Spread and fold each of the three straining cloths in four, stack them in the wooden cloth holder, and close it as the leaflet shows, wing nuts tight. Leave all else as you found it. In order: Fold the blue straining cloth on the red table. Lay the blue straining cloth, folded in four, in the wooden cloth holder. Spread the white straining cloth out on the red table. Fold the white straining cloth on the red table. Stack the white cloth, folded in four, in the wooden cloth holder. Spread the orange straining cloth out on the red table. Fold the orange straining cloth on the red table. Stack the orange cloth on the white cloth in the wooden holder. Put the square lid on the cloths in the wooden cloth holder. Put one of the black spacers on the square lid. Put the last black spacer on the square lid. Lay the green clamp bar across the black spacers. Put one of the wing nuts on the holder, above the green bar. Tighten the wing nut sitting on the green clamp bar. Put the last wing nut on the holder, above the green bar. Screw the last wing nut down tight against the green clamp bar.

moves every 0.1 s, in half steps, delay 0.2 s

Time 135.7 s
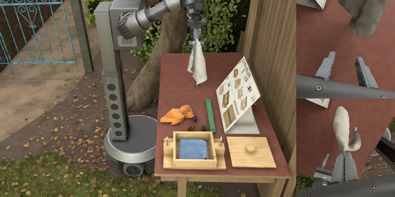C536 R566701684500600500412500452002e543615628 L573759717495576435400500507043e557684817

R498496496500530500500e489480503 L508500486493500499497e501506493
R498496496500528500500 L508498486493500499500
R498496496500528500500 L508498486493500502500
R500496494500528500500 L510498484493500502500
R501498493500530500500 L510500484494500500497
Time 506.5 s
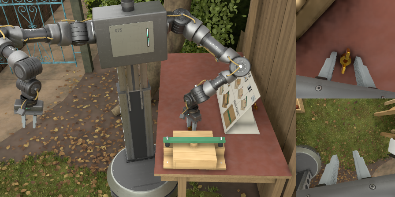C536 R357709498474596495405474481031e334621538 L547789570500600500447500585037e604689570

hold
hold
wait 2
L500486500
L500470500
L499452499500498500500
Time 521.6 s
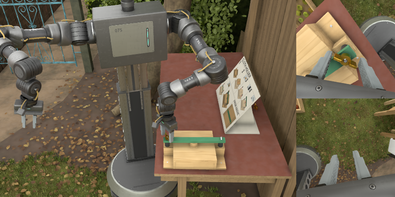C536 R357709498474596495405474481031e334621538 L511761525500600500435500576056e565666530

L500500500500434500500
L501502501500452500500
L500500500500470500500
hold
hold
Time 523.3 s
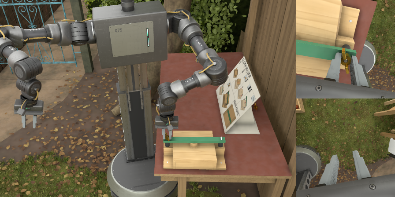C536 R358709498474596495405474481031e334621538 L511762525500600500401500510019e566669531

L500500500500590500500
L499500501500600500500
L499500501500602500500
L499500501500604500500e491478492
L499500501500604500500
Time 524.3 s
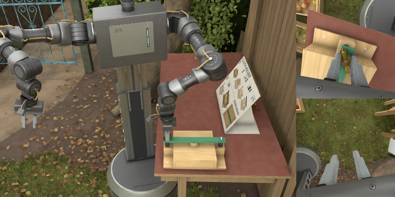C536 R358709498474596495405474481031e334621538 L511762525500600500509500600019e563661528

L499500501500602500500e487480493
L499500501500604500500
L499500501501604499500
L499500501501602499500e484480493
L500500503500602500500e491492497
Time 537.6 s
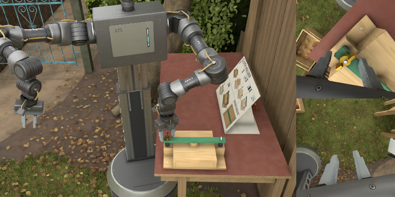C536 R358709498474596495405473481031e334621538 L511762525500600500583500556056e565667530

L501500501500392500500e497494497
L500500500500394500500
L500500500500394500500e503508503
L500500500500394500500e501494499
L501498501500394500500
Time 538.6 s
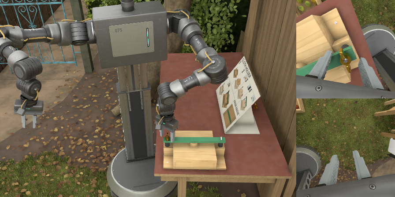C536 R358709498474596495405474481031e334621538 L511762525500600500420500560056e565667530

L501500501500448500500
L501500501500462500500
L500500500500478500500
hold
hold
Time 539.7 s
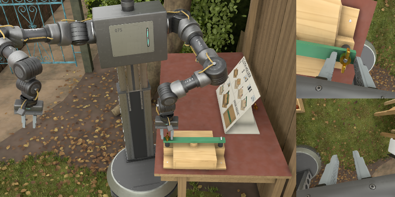C536 R357709498474596495405474481031e334621538 L510762525500600500401500510029e566669531

hold
hold
L500500500500522500500
L500500500500546500500
L500500500500572500500e496482493
L499500501500594500500
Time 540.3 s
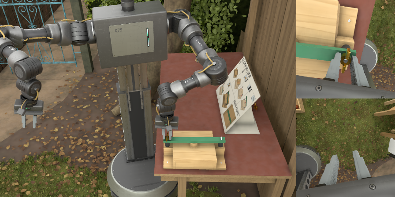C536 R358709498474596495405474481031e334621538 L511762525500600500402500520021e565669531

L499500501500604500500
L499500501500606500500
L499498501500606500500e493480493
L499498501500606500500
L499498501501606501500e488476492
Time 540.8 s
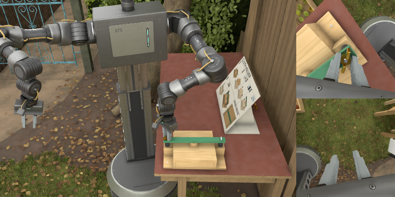C536 R358709498474596495405474481031e334621538 L511762525500600500451500587021e564665529

L499498501501606501500
L499498501500606500500
L499498501500606500500e487478493
L499498501500606500500
L499498501500606500500
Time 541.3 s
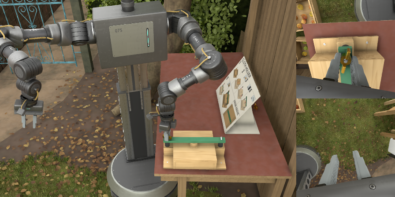C536 R358709498474596495405474481031e334621538 L511762525500600500542500591021e562659527

L499498501501608499500e483476492
L499498501501606499500
L499498501501606499500e494492497
L499498501500606500500
L499498501500606500500e496496499
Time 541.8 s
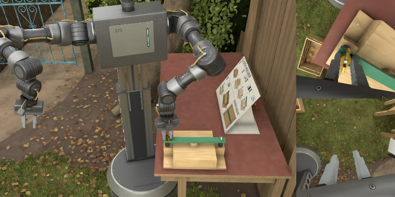C536 R358709498474596495405473481031e334621538 L511762525500600500598500518021e558654526

L500498500500606500500e500500500
L500498500500608500500
L499498499500604500500e500498500
L499498501500588500500e509506503
L499498501500566500500
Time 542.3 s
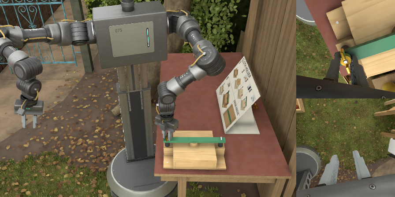C536 R358709498474596495405473481031e334621538 L511762525500600500573500432021e558653526

L499498501500542500500
hold
hold
hold
L499498501500514500500
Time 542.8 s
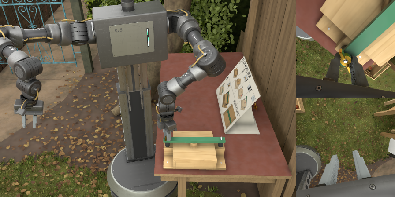C536 R358709498474596495405473481031e334621538 L511762525500600500544500410021e558654526

L499498501500518500500
L499498501500518500500
hold
hold
L499498501500526500500
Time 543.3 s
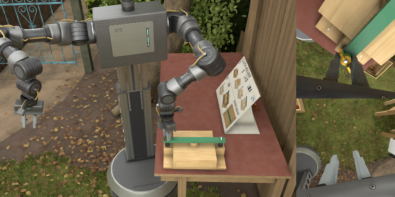C536 R358709498474596495405473481031e334621538 L511762525500600500540500409021e558654526

L499498501500538500500
L499498501500532500500
L499498501500520500500
hold
hold
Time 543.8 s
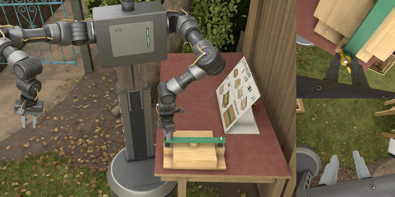C536 R358709498474596495405474481031e334621538 L511762525500600500528500404021e558653526

L499498501500528500500
L499498501500540500500e500500500
L499498501501534499500
hold
L499498501500516500500
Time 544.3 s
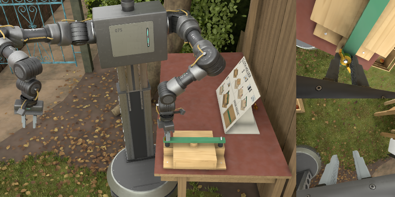C536 R358709498474596495405474481031e334621538 L511762525500600500516500401021e558653526

hold
hold
L499498501500510500509
L499498501500506500519
L499498501500504500500
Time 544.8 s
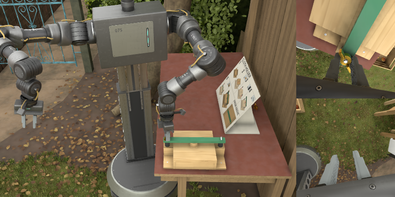C536 R358709497474596495405474481031e334621538 L511762525500600500514500401021e558654526

L501500499500500500500
L503500500
hold
hold
hold
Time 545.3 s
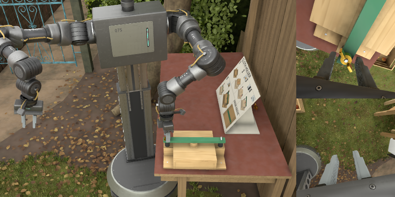C536 R357709498474596495405474481031e334621538 L510762525500600500514500401040e558653526

hold
hold
hold
L500502500
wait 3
L501488501
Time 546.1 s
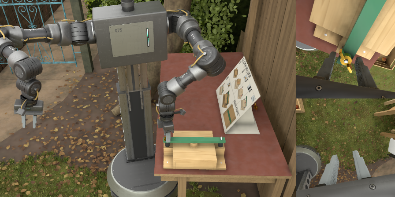C536 R358709498474596495405474481031e334621538 L510762525500600500514500401040e558654526

L501474501
L503464500
L501462501500498500500
L503468503500496500500
L507476501500490500500
L513484501500482500500
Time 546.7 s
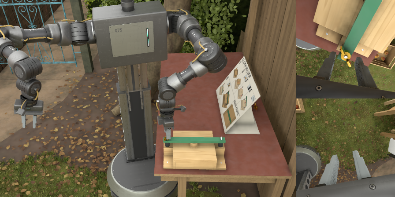C536 R358709498474596495405474481031e334621538 L511756525500600500514500401040e560649526

L517486502500476500500
L521486504500470500500
L524488504500466500500
L527490504500462500500
L527492504500460500500
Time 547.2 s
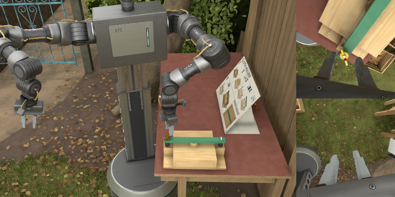C536 R357709498474596495405474481031e334621538 L514751525500600500531500405040e564645527

L527492504500462500500
L527494504500464500500
L528496502500466500500
L527496501500468500500
L526496502500470500500
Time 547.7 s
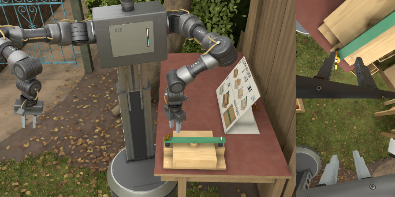C536 R357709498474596495405474481031e334621538 L521749526500600499561500421040e572645530

L526498502500470500500
L528498502500470500500e524496512
L530498501500470500500e524494515
L530496501500470500500e526496513
L531498502500470500500e527498518
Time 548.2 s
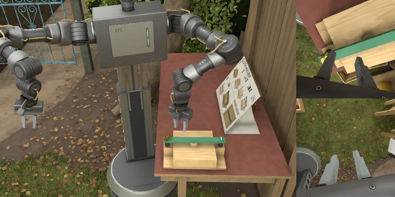C536 R357709498474596495405474481031e334621538 L528748527500600500581500441040e579645533

L530498501500470500500
L533498501500470500500
L533496501500470500500
L533498501500470500500
L531498499500470500500
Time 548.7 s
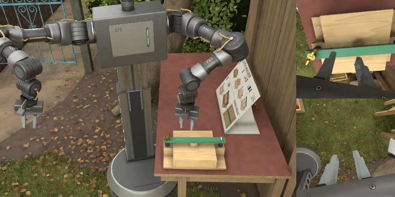C536 R357709498474596495405474481031e334621538 L536747527500600500594500465040e586644538

L531498499500470500500
L533500501500470500500
L533500501500468500500
L534500499500468500500
L532498498500470500500
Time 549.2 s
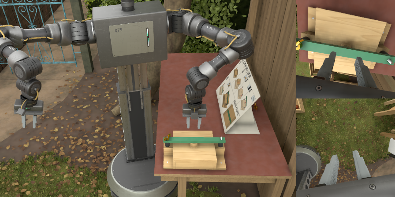C536 R357709498474596495405474481031e334621538 L544747527500600500600500492040e593644543

L531500499500470500500
L531500499500470500500
Re500502500 L531500499500470500500e517494517
L531500496500470500500
L531500496500470500500
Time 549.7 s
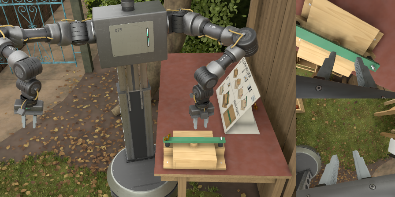C536 R358709498474596495405474481031e334621538 L553747526500600500598500520040e600645548

L530500498500470500500
L530500498500470500500
L531502496500470500500
L531502496500470500500
L531502496500470500500
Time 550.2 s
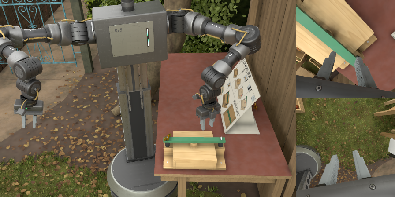C536 R358709498474596495405474481031e334621538 L561747525500600500589500546040e604644553

L531502494500470500500
L530502495500472500500
L518500498500482500500
hold
hold
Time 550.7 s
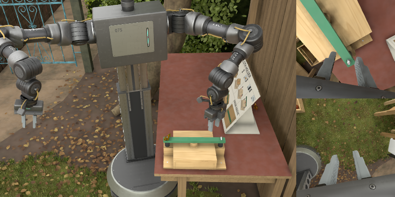C536 R358709498474596495405474481031e334621538 L569747524500600500573501568040e608645558

hold
L513500498500488500500
L525502497500476500500
L532504495500470500500
L532504495500470500500
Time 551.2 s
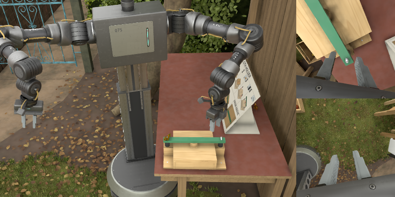C536 R357709498474596495405474481031e334621538 L570747524500600500569501572040e609645559

L531502494500470500500
L531502494500470500500e509496508
L530502495500470500500
L531502496500470500500
L532502495500470500500
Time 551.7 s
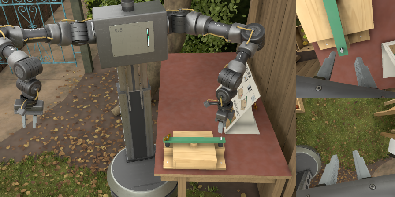C536 R358709498474596495405473481031e334621538 L579748522499600500547500588040e612646562

L532504495500470500500
L532504495500470500500
L532504495500470500500
L532504495500470500500
L532504495500468500500
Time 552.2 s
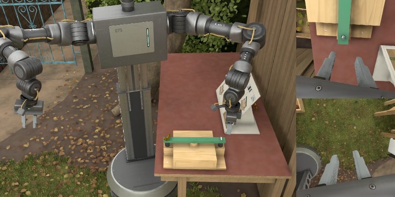C536 R358709498474596495405474481031e334621538 L587749521499600500522500598040e614647565

L531504496500470500500
L532504498500470500500
L534504496501470499500
L534504496501470499500
L532504498500470500500
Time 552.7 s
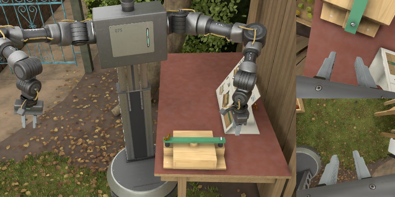C536 R358709498474596495405474481031e334621538 L595750520499600500494500600040e615648568

L534504499499470499500
L535504498499470499500
L535506498500468500500
L535508498500468500500e500500500
L535508498500468500500e500500500
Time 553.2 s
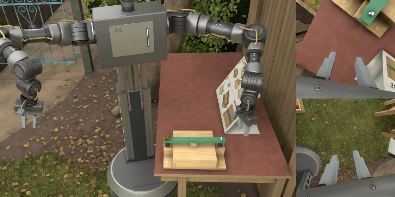C536 R358709498474596495405474481031e334621538 L604751519500600500467500594040e616650570

L535508498500468500500e500504503
L537510499500466500500e502514504
L537510499500466500500e500512503
L537512499500468500500
L538512498500468500500
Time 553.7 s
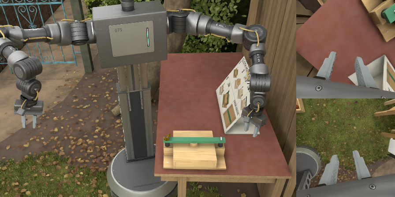C536 R357709498474596495405474481031e334621538 L613753518500600500441500580040e617651570

L538512498500468500500
L537514499500468500500
L537514499500468500500
L538514500500470500500
L537512499500472500497
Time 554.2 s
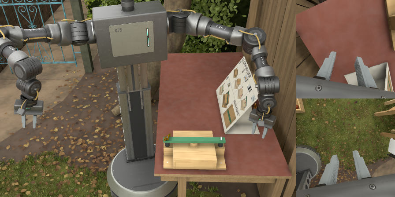C536 R358709498474596495405474481031e334621538 L623757518499600500420499560040e616655570

L535514501500472500500
L535514501500474500500
L535514501500476500500
L535514503499478501500
L536514509500478503500
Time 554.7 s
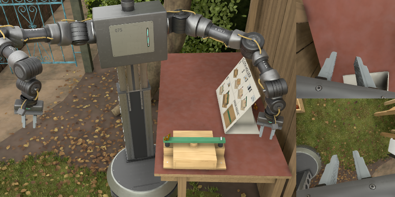C536 R358709498474596495405474481031e334621538 L633761518499600500407499537037e614660567

L536514520501480501500
L536516534501482501500
L537518549500482503500
L538516558500484506500
L537516563502486504500
